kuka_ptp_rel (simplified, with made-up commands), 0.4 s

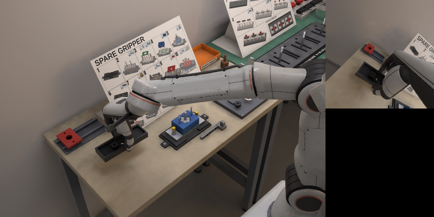R joints -37 2 105 -45 54 40, 558 293 81, 0 0 -100, 100 -2 0, 33, tips 22 29 177, 22 102 178, 9 64 89, -14 61 79, -31 60 72. Torso joints 345. Base. Camera -169 690 942, 58 -46 -67, -65 -76 -4

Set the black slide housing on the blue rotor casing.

PTP_REL {A1 2.92, A2 -8.43, A3 4.49, A4 3.03, A5 2.01, A6 -7.54}
GRIP(17.8)
